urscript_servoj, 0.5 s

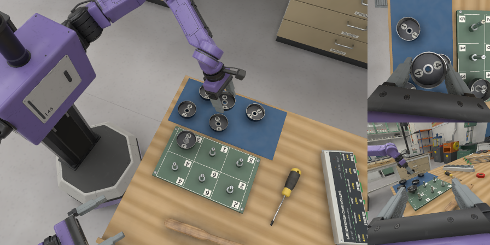R joints 154 84 25 113 13 -42 99, 526 -232 234, 47 88 -7, 88 -47 3, 94. L joints 124 54 57 97 74 74 15, 609 285 115, 42 -4 -91, -8 -100 1, 69. Torso joints 702. Camera 745 -230 996, -22 38 -90, 87 50 -1
servoj([2.6926, 1.4616, 0.4340, 1.9749, 0.2279, -0.7291, 1.7331]) # right
rq_move(0) # right
servoj([2.1666, 0.9508, 0.9989, 1.6981, 1.2851, 1.2928, 0.2663]) # left
rq_move(67) # left
set_torso([0.702])

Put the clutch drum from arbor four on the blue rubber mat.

servoj([2.6949, 1.4644, 0.4329, 1.9755, 0.2246, -0.7295, 1.7355]) # right
servoj([2.0942, 1.0202, 0.9501, 1.6379, 1.2505, 1.1987, 0.2767]) # left
rq_move(87) # left
